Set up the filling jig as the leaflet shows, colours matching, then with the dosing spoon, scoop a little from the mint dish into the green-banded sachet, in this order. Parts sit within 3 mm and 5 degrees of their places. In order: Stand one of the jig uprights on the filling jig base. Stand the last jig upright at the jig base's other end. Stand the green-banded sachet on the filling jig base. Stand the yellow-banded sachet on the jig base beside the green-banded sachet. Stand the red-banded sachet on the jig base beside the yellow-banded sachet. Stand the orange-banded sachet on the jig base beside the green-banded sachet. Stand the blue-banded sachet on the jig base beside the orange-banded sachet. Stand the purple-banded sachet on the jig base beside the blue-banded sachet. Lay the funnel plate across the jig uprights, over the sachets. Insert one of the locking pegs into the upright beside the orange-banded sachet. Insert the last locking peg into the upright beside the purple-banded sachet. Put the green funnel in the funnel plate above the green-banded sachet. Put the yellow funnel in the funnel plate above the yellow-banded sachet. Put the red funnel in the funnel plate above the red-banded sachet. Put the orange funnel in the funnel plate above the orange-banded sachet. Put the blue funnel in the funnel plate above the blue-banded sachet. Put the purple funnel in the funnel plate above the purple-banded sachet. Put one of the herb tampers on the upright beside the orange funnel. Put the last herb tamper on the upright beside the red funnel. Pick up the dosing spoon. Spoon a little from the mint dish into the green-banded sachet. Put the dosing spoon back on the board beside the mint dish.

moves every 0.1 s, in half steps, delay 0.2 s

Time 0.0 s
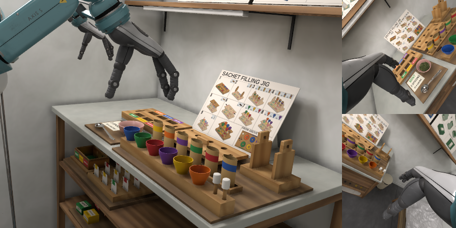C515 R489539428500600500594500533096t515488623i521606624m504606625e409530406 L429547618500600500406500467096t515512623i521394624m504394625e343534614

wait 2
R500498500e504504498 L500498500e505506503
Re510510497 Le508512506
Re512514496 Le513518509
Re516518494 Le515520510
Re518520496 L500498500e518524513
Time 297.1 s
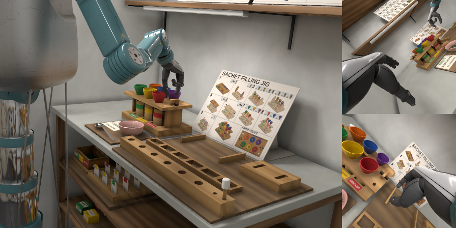C515 R507573594499600501577500564020t515522624i515571626m507543574e467536506 L381566671550586514418552477096t515512623i521394624m504394625e289540608

R529514393500514500500
R530514392500516500500
R530514392498516499500
R529514393498514499500
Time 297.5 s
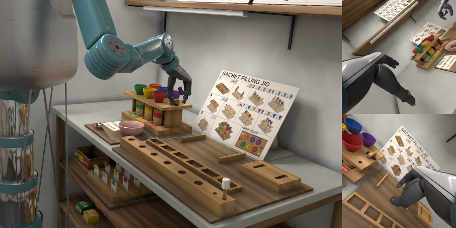C515 R514576571499600501583500555020t515522624i515571626m507543574e457529492 L381566671550586514418552477096t515512623i521394624m504394625e289540608

R531514394500514500500e458472463
R531512394500516500500e448494483
R529512393498516499500e447506495
R529514393498516499500e456510500
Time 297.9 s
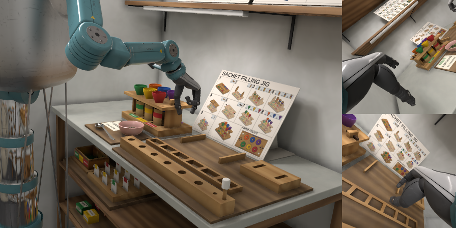C515 R520579548500600501589500546020t515522624i515571626m507543574e447524484 L381566671550586514418551477096t515512623i521394624m504394625e289540608

R530516392499514502500e472500495
R529516393499514502500e488484486
R530512392498516499500e494480484
R530512392498516499500e495496497
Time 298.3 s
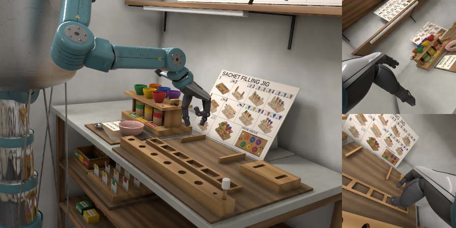C515 R527582525499600501593500536020t515522624i515571626m507543574e441523482 L381567671550586514418551476096t515512623i521394624m504394625e289540608

R529512393498514499500e500504503
R530514396498514499500e506510509
R529514393498516499500e515506506
R529514393500516500500e526496501
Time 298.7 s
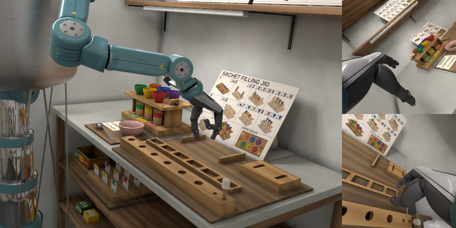C515 R533585502500600500597500525020t515522624i515571626m507543574e441523482 L381566671550586514418551477096t515512623i521394624m504394625e289540608

R529512393500516500500
R530514396498514499500
R525516413498512499500
R519516435498510499500
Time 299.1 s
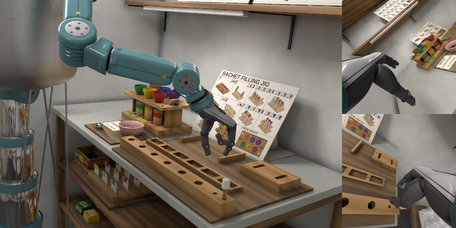C515 R539588479500600501599500514020t515522624i515571626m507543574e449521482 L381566671550586514418551477096t515512623i521394624m504394625e289540608

R511516461497506500500
R506514482
R502510494
R500506497
